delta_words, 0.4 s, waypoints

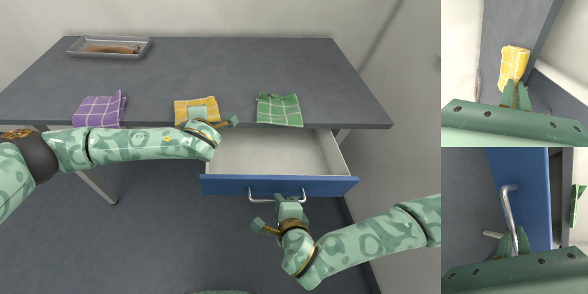R 166 552 234, 2 57 82, 0 -82 57, 12. L -66 424 434, -11 53 84, 7 85 -52, 8. Base. Head 0 52. Camera 1325, 0 79 61, 100 0 0

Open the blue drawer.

R right 1 down 1 near 23 tipaway 0 close 11 L right 0 close 8 B500500500 E500500
